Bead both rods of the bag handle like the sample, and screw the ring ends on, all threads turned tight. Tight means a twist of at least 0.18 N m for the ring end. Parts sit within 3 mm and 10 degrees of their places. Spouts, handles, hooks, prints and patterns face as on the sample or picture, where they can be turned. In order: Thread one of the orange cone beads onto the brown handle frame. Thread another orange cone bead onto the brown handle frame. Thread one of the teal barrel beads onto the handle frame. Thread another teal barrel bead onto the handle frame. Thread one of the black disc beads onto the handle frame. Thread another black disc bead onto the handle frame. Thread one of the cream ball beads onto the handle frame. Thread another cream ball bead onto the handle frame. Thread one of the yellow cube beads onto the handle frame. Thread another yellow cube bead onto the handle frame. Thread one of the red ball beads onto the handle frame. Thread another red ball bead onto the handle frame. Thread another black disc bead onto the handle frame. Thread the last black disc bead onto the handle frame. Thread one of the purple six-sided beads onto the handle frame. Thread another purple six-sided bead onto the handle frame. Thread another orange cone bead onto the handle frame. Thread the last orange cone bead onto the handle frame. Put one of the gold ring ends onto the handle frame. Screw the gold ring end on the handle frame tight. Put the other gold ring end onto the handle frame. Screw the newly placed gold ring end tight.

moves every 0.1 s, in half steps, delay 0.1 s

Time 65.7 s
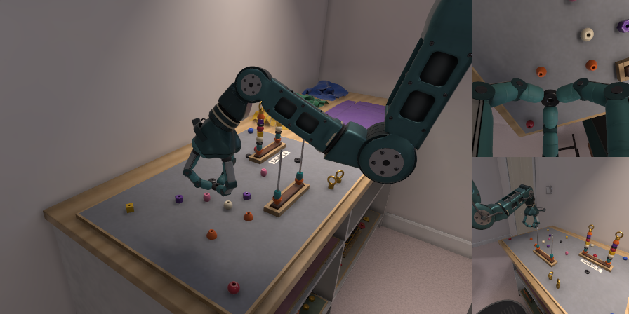C527 R497594408499600500600501500018t500482636i515508636m486508636e571562383

R587442553499516499500
R587442553499516499500
R586444552500514497500
R585448550501514499500
R575456546501514499500
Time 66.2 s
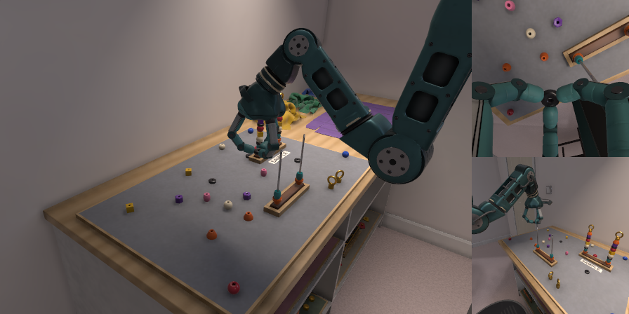C527 R518580420499600500599501488018t500482636i515508636m486508636e576563384

R550480533500510497500
R524502518500506497500
hold
R501504501
hold
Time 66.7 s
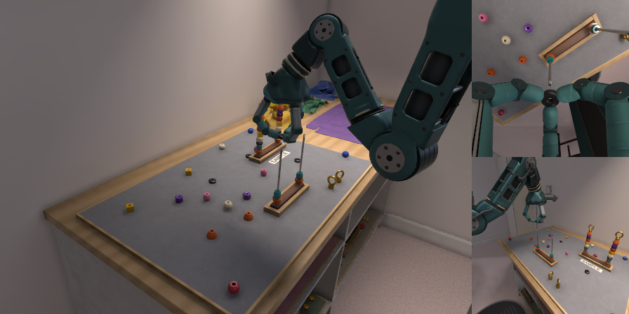C527 R529576427500600500598500480018t500482636i515508636m486508636e577563385

hold
R500514500
R499526499
R500528497
R499522499
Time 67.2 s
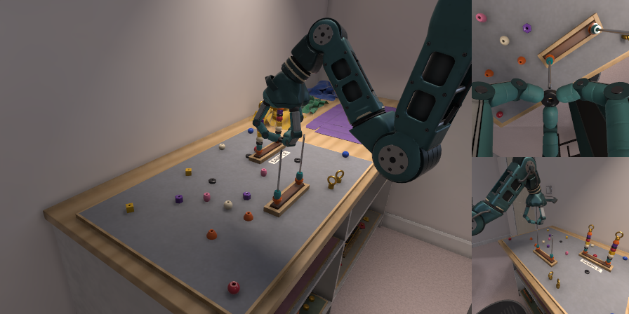C527 R529579427500600500598500480018t500482636i515508636m486508636e578563384

R500518500
R500516500
R501516501
R500520500
R500530500
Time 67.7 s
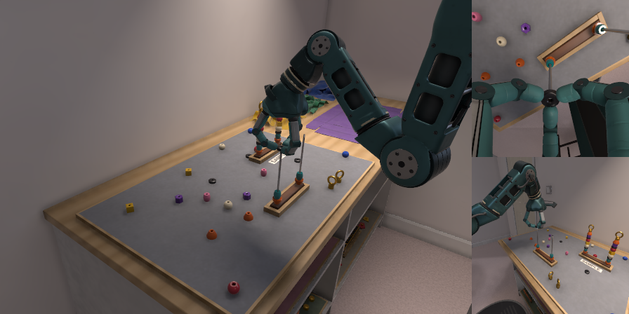C527 R529584427500600500598500480018t500482636i515508636m486508636e581564380

R500542500
R500560500
R501572499
R500568500
R500552500
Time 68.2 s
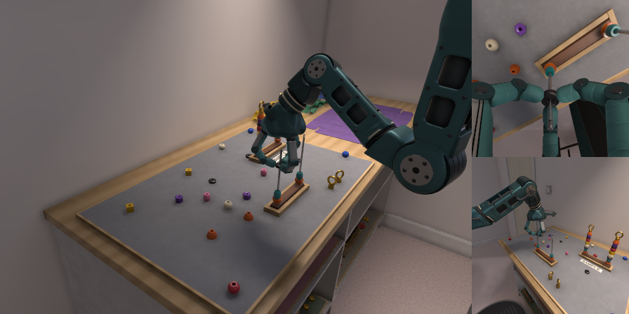C527 R529596426501600500598499480018t500482636i515508636m486508636e585564376

R500528500
Rt500502500i496496497m503497498
hold
hold
Rt500502499i496496497m503497498
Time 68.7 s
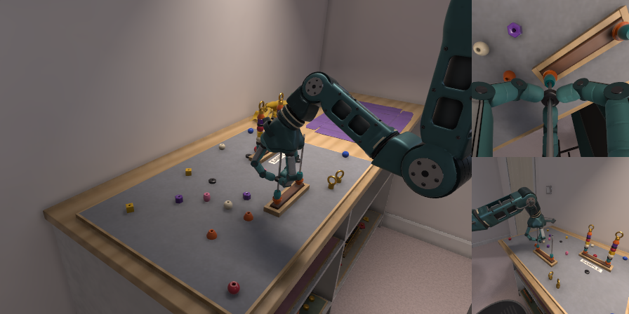C527 R529603426500600500598500480018t500482636i515508636m485508636e587564374

Ri497497498m503498499
R500498500t500501499i499499499m501499499
R500494500t500499500i501500500m499500500
R500478500t500498500i501501500
R500454500501502499500t500498500i502501500m498501500
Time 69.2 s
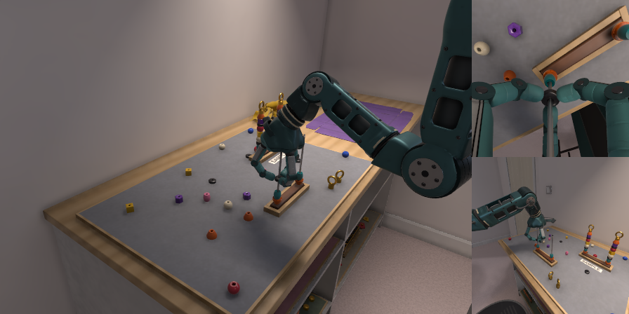C527 R529603426500600500598500480019t500482636i515509636m485509636e587564374

R499422501503508495500t500497500i502501500m498501500
R497400503505512490500t500495500i505503500m495503500
R489398515505512490500t500490500i509505500m490506500
R481410530505510490500t500487504i513508505m486508505
R467428556505512490500t500486510i516509513m484509513
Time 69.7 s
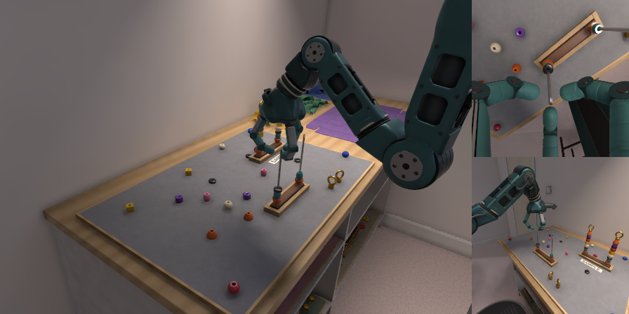C527 R528581428506600504596496473035t500473637i522513636m478513636e576563386

R457448578506512489500t500488512m488507513
R449464593506512489500m493504508
R446476602508512491500i502501503
R450484606508514491500
R458486609508512491500
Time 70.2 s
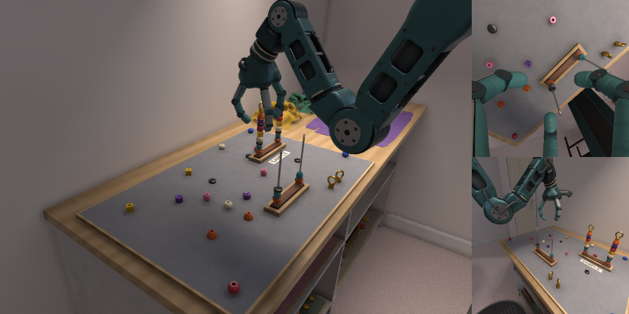C527 R517570451516598508592489462067t500459650i536521649m463521650e557554405

R469486613509512492500t500498500
R479486615509512492500
R492488617509512492500t500499500
R501488619510512491500
R510490620510512491500
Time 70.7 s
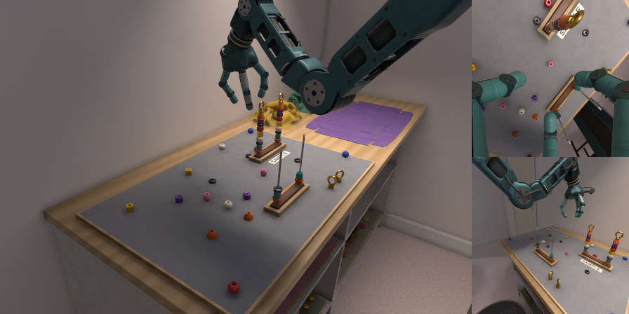C527 R511566480526596511585483451068t500458650i536521650m463521650e547539423

R516494617509512492500
R520504613509512492500
R518520602509512492500
R514544573509510492500
R507564542507508493500
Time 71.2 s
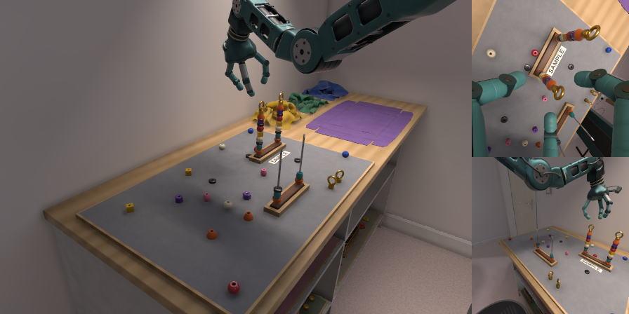C527 R515567508535593514577479440068t500458650i536521650m463521650e544523437

R502570517506508495500
R498560504504506496500
R500536500
R500514500
hold
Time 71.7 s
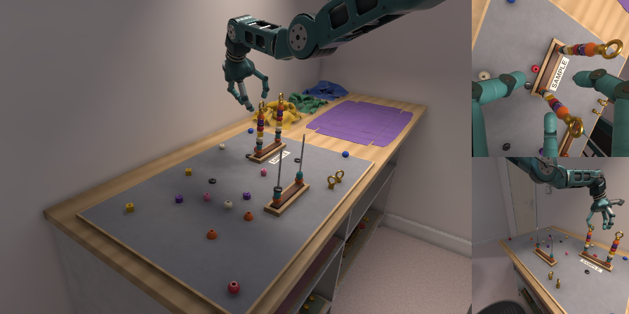C527 R516580512540590515573478436068t500458650i536521650m463521650e543521437

hold
hold
R500508500e501512499
R500522500e501524499
R501536499e501538499
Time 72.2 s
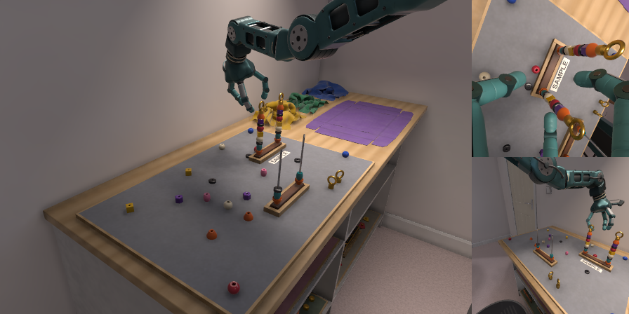C527 R516581512540591515574479436068t500458650i536521650m463521650e543523437

R500546500e501544499
R500556500e500546500
R500554500e500546500
R500550500e500546500
R500544500e500546500
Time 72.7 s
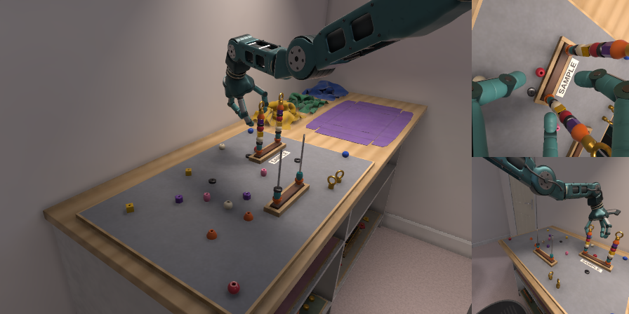C527 R516593512540591515573478436068t500458650i536521650m463521650e543533437

R500544500e500546500
R500544500e500546500
R500546500e500546500
R500544500e500546500
R500540500e500546500
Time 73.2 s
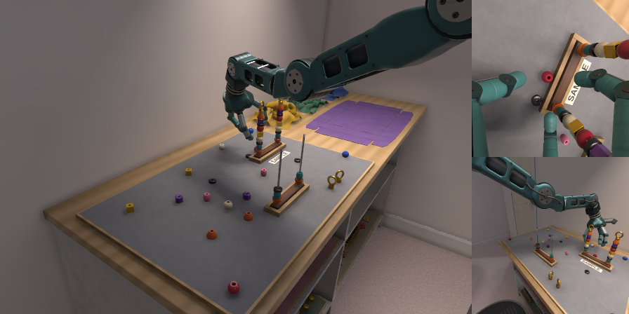C527 R516606512540591515574478436068t500458650i536521650m463521650e543547437

R500530500e500546497
R500518500e500530497
Re500510500
hold
hold
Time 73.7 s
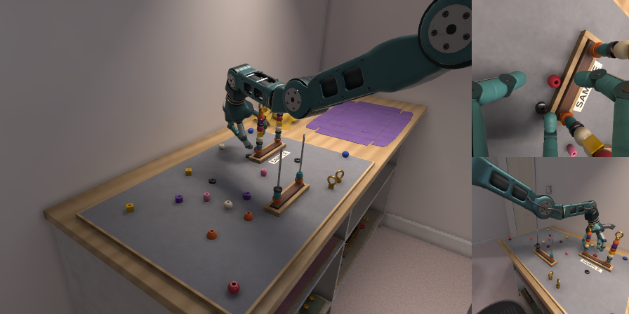C527 R516612512540591515574479436068t500458650i536521650m463521650e543553437

hold
Rt500499501i499499501m501499502
Rt500512504i497498503m508495504
Rt500510505
Rt500513503m508495503
Rt500517499m510494501
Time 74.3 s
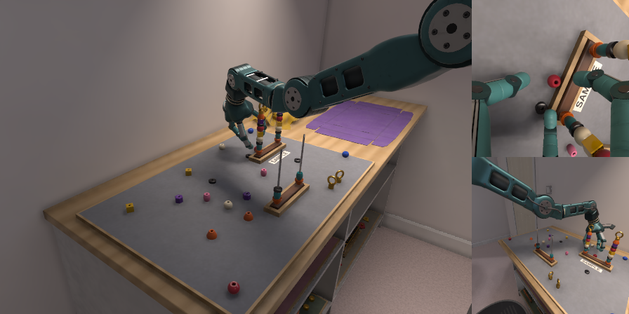C527 R516612512540591515574478436056t500466654i534520653m469518653e543553437

Rm512493499
Rm512493499
Rm508495499
hold
Rm502499499
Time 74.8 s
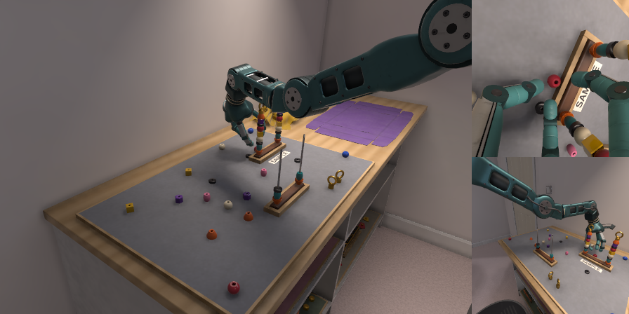C527 R516612512540591515574478436034t500482652i533519653m483510653e543553437

hold
hold
R509502492
R518508484
R516520485
R506528495
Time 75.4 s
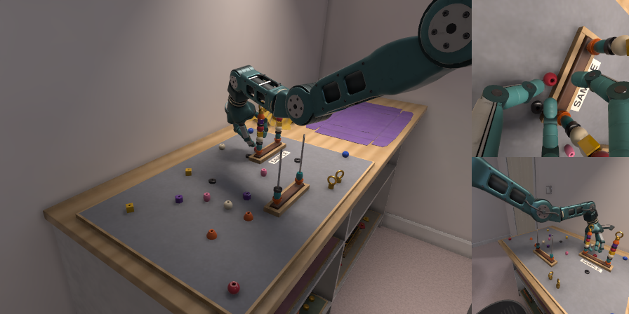C527 R518613510539591515574479436033t500482652i533519653m485509652e545558435

R500530500
R499530501
R499522501501500501500
R500514500
R501506499
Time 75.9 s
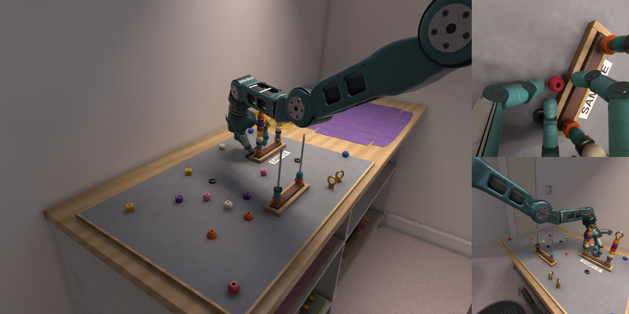C527 R518620510539591516574479436032t500482652i533519653m485509652e545558435

hold
Rt500500501m499501501
Rm498501502
R500504497t500499501
R495504488
R487504479t500498501m498501501
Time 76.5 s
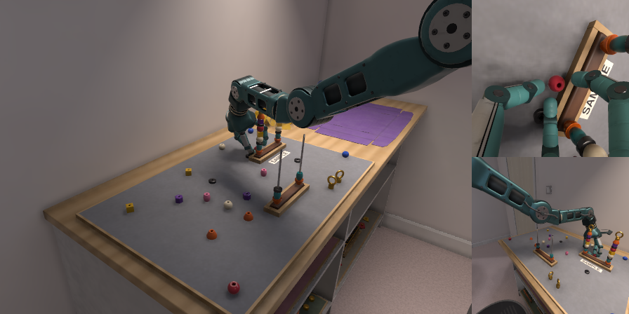C527 R518619510539591516574480435032t500483653i533519653m485509653e545558435

R479504470
R475504469
R470504473
R467504475
R464504478
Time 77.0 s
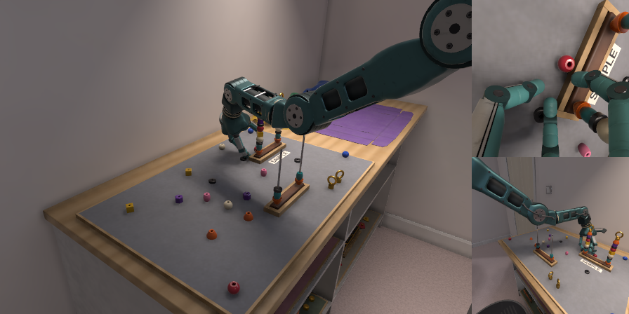C527 R512619503539591516574480435032t500482653i533519653m485509653e542561431

R464504478
R464504481
R464504481
R467504481
R468504483
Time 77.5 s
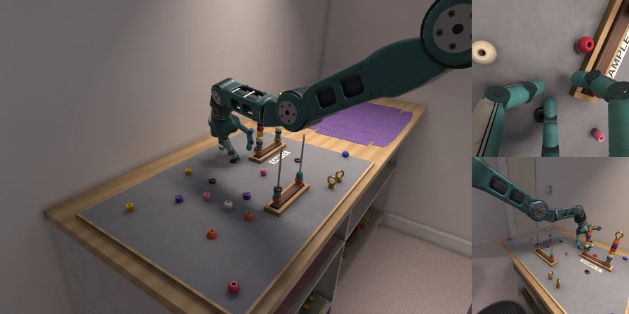C527 R503619499539591516574479435032t500483653i533519653m485509653e537558429

R482502489
R492496494
R499480499t500500499m500500499
R500466500
R500474500
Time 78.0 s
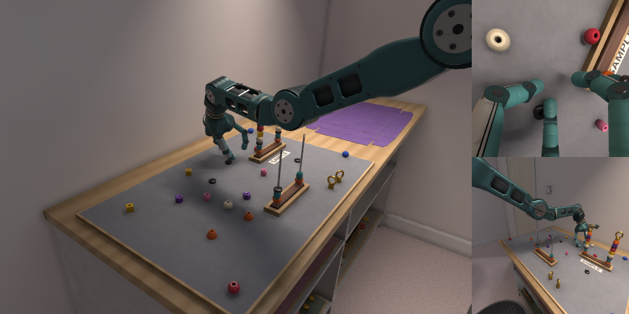C527 R501617497539591516574479436033t500482653i533519653m484509653e536557429

R501490499
hold
R500500500
R500498500500500503500t500484498i502501494m483510497
R499492499497500508500t500481491i497498487m485509488
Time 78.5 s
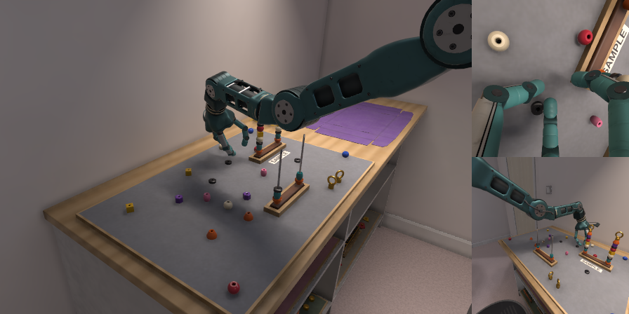C527 R501614497538591515574480436036t500480652i533519652m483510652e537558428

R498488491493498517500t500487486i495497485m489506485
R494486481489496526500t500497487i493496489m498501488
R492492470485496535500t500506492i492495495m505497494
R491502468485496537500i497498498m502499498
R492512473485496535500i496498499m504498499
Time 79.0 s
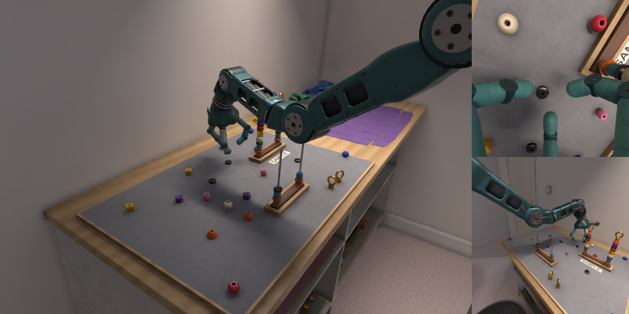C527 R499613492515599507579492439039t500472637i524514637m476514637e544567426

R495516486487496528500t500500502m502499499
R499516496490498519500i490494495m510494495
R500510500495500510500t500497500i499499500m501499500
Rt500503498
R500500500
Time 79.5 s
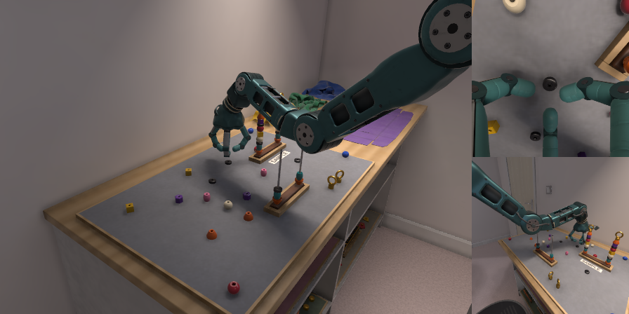C527 R498616490500600500581500441033t500471637i520511635m480512635e549570426

hold
R500504500
R500520500
R500534497
R500540497
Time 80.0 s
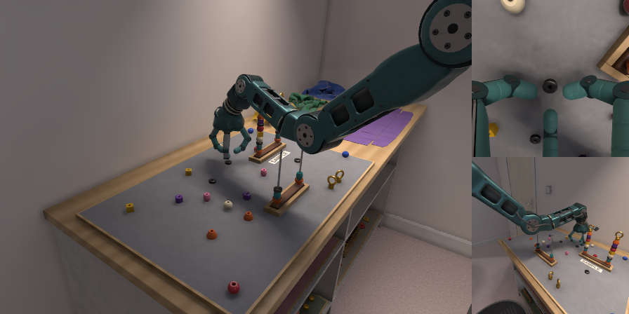C527 R498619489500600500581500441034t500475636i522512636m478513636e550570426

R499536499
R500528500
R500516500
R500506500
hold
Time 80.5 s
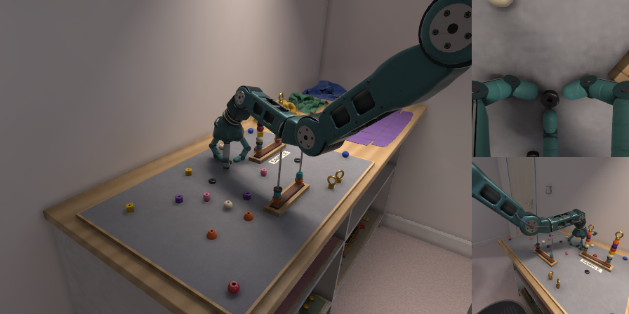C527 R498625489500600500581500441034t500475636i522512636m478513636e550571425

hold
Rt500503500i497498500m503498500
Rt500504500i496498500m504498500
hold
Rt500504500i496498500m504498500
Ri496498500m504498500
Rt500503500i496498500
